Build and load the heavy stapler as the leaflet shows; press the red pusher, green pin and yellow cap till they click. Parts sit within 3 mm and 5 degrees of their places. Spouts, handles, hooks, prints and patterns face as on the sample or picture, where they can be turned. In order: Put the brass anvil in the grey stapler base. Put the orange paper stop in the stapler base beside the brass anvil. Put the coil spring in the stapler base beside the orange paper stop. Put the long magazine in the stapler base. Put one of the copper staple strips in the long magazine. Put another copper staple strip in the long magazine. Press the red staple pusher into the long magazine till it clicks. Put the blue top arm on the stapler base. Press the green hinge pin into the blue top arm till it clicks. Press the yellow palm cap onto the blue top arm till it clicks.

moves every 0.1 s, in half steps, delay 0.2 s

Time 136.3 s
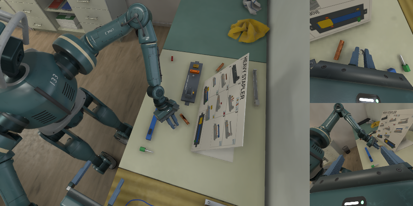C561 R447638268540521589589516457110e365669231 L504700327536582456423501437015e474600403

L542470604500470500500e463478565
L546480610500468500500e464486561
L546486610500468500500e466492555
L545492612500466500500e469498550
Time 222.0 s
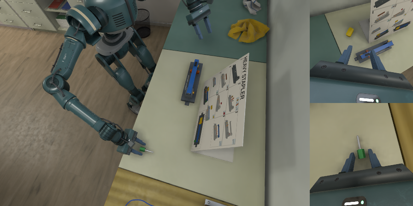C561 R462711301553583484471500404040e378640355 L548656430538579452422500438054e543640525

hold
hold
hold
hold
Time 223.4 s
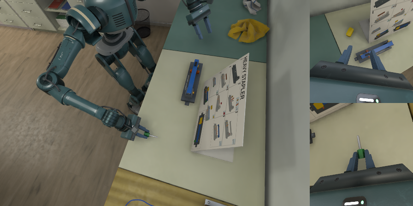C561 R470700319556582494471513405021e374636355 L548656430538579452422500438054e543640525

R546494603518500494500
R546498603518498494500
R548500604518498494500e526506494
R549502600518500494500
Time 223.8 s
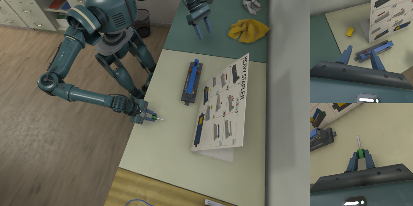C561 R479698341560580504472526408021e375637355 L548656430538579452422500438054e543640525

R553502602519500497500
R554504600519500497500
R555504596518500494500
R555506588516500493500
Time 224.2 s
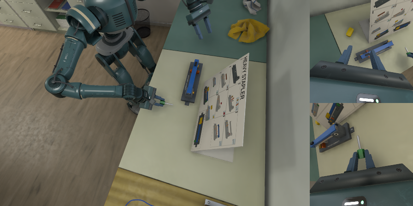C561 R490699362562577514473539412021e381639354 L548656430538579452422500438054e543640525

R554506574515500495500
R546504547510500498500
R532502522e535504499
R517500507
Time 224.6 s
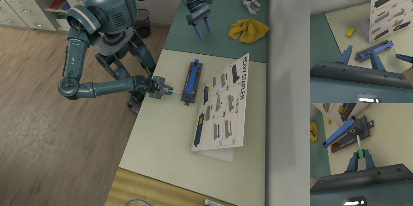C561 R502700379565573523474549417021e392645353 L548656430538579452422500438054e543640525

R506498500500500500500
hold
hold
R503500499
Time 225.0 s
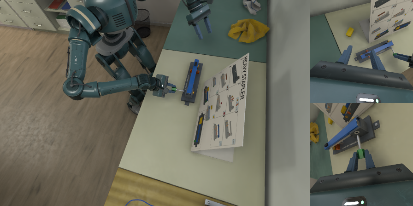C561 R505700380565572523474550417021e397645353 L548656430538579452422500438054e543640525

R507500499500498500500
R512500498
R512500496
R513498495
R512498496
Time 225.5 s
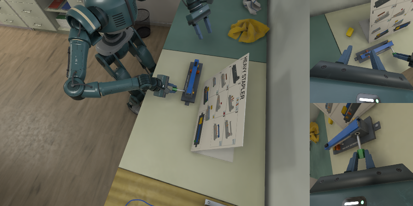C561 R506700380565572524475550417021e398646353 L548656430538579452422500438054e543640525

R514500497
R515500495
R518500494
R519500495
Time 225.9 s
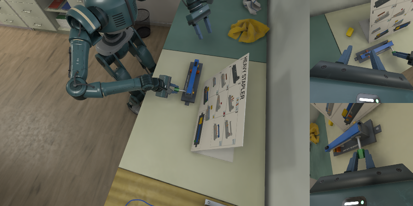C561 R509700379565572524475550417021e401646353 L548656430538579452422500438054e543640524

R522500494
R527500492
R532500490
R532498490
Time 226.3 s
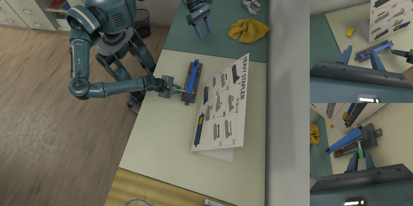C561 R512700378565572524475550417021e404647354 L548656430538579452422500438054e543640524

R543496485498504495500
R540496486498506490500
R533496488
R533496488498504490500
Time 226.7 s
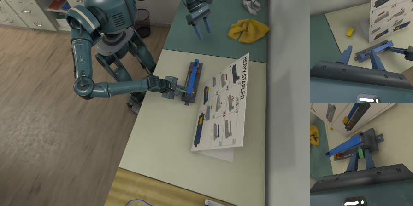C561 R517700377564573524475550417021e409647354 L548656430538579452422500438054e543640525

R533496488498506490500
hold
hold
R518496492498504495500
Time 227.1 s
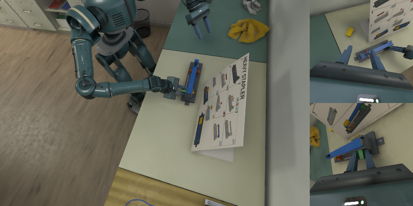C561 R519700377565572524475550417022e410648355 L548656430538579452422500438054e543640524

R510498496500502496500
R503498499501500498500
R497498501500500500500
R495500502
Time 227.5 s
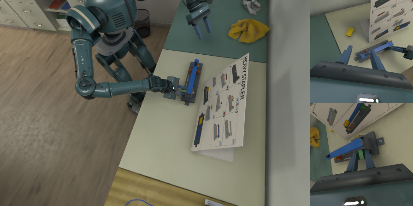C561 R519700377565572523475550417021e409648354 L548656430538579452422500438054e543640525

hold
hold
R499500502500500500510
R500500500500500500509
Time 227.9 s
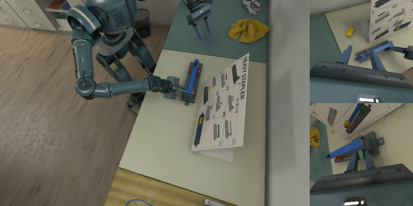C561 R519700377565572523475550417021e409648354 L549656430538579452422500438054e543640525

R500500500
hold
R500500500
hold
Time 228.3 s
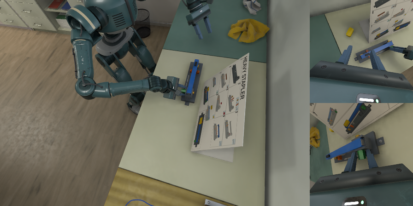C561 R518700377565572523475550417030e409648354 L548656430538579452422500438054e543640525

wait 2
R500486500 L511504494500502500500
R498470499 L526510489500506500500
R492454503491502501500 L547520480500510500500
R482448508480504502540 L563528472500512500500
R468458510470506505540 L577538465501512498500
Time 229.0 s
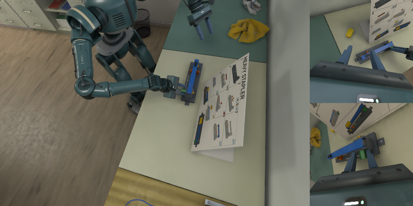C561 R518698376565572523475550417030e409647354 L550657429537579451421500439054e543640524

R456474512465506507540 L582548463499514497500
R450484516462508508538 L582556463498514499500
R447488517462508508500e497478497 L581562466498512499500
R445492518464508509500e501484498 L574570468500512500500
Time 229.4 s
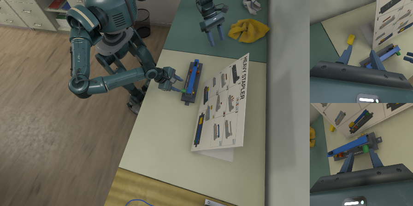C561 R512689378564577506470532410051e406641352 L565665422533579448415500447054e543643522

R443494518468506509500 L567578469499510497500
R451496519478504506500 L558588474499508497500
R463496515488504504500 L548592479501508498500
R481498509495502502500 L535590484500506500500
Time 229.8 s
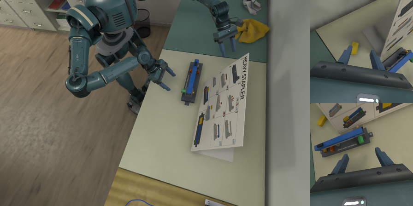C561 R502687382559579485465509407080e405638352 L580677415528579445411500454054e541647515

L522584489
L510564496
L503542499
R500500500 L500520500
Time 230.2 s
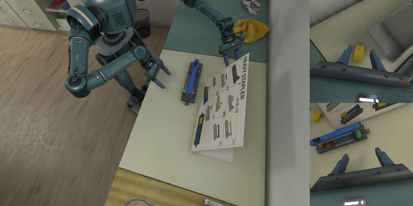C561 R496686385557579477463500407080e405638352 L588695411526579444409500458054e539653508

hold
hold
L500500500500502500500
L500500500
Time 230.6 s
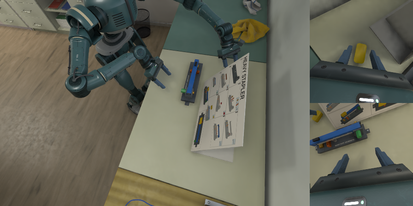C561 R496686385557579477463500407080e405638352 L589703411526579444409500458054e537656507

hold
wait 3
L499500497
hold
hold
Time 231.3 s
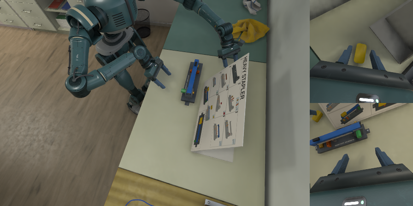C561 R496686385557579477463500407080e405638352 L589703411525579444409500459054e537656507

hold
L499508502
L499518502500498500500
L500528500
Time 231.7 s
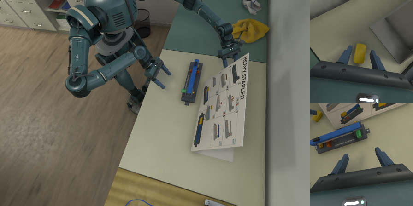C561 R496686385557579477463500407080e405638352 L589703411525579444409500459054e537656506

L498530499
L500528500
L500520500
L500510500
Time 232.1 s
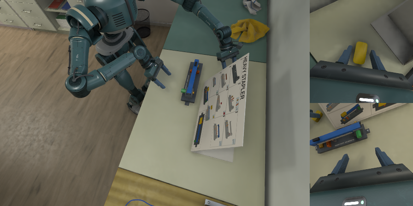C561 R496686385557579477463500407080e405638352 L589708411526579444409500458054e537657506

hold
hold
L500500500500500500470
hold
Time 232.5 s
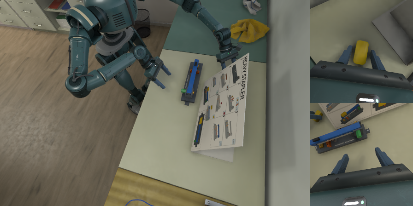C561 R496686385557579477463500407080e405638352 L589711411526579444409500458054e536658505

hold
hold
hold
hold
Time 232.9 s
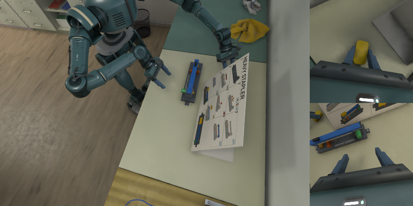C561 R496686385557579477463500407080e405638352 L589711411526579444409500458035e536658505

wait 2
L500488500
L496472500500502500500
L487450501500508500500
L471434503500516500500
L448430505500524500500
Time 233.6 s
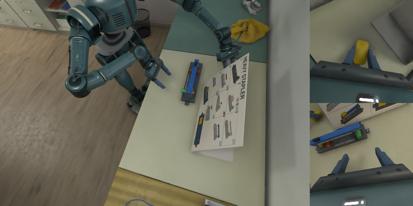C561 R496686385557579477463500407080e405638352 L589708411526579444409500459035e536658506

L428436507500532500500
L414450508500536500500
L410464508499536502500
L407476509499538502500
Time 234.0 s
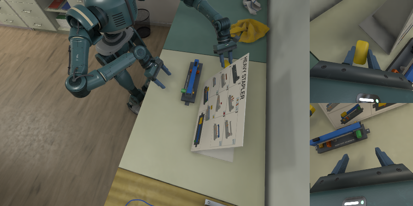C561 R496686385557579477463500407080e405638352 L579695412517579440403500474035e539654513

L405482510500538500500
L405490510500538500500
L407498511500536500500
L416502509499534502500
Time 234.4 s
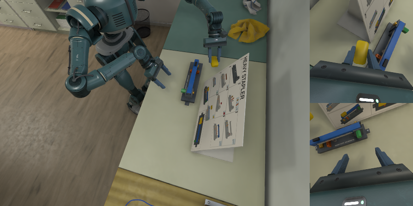C561 R496686385557579477463500407080e405638352 L560689414500578438400500500035e540653520

L430504508502528501500
L449508507502522501500
L466508503500514500500
L487506501
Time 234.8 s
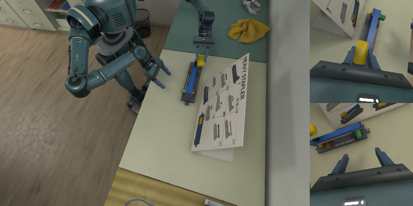C561 R496686385557579477463500407080e405638352 L542688416486578440403500523035e539654523

hold
L500500500
hold
L500500500499500502500
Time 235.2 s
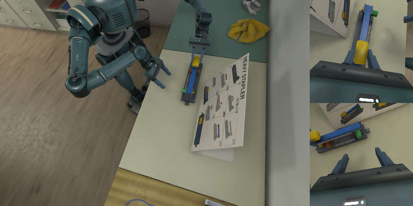C561 R496686385557579477463500407080e405638352 L538690417482578441404500530035e539655523

L502500501498500510500
L502502501499500517500
L504504502500500522500
L504504502500500522500
L504504502499500519500
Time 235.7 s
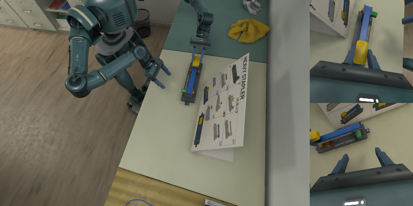C561 R496686385557579477463500407080e405638352 L538690417477577440405494529035e539656523

L502506501499500517500
L502506501500500511500
L500506500
L496506500
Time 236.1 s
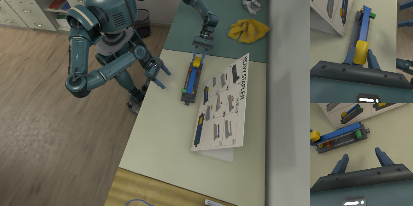C561 R496686385557579477463500407080e405638352 L539691417466573440406481530035e538658522

L494504500
L494502498
hold
L494502498500500494500
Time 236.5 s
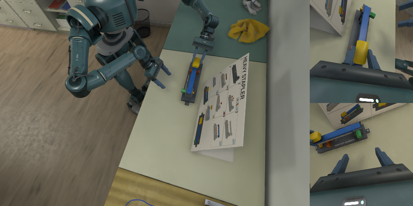C561 R496686385557579477463500407080e405638352 L538692417465572440407479530035e537658522

L494502498502500486500
L497504497502500479500
L499504497501500477500
L501504498500500478500
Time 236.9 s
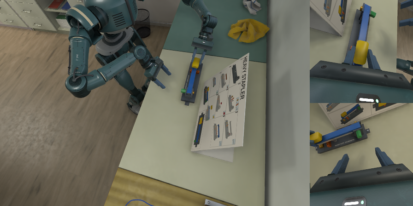C561 R496686385557579477463500407080e405638352 L538692417469574441406484529035e538658522

L503502499501500483500
L503504499500500489500
L502504501
L500508500
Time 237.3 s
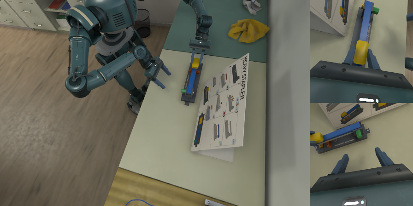C561 R496686385557579477463500407080e405638352 L537693417480579441404498529035e538657523

L500510500502500501500
L500514500504500500500
L500518500
L499522502504500500500
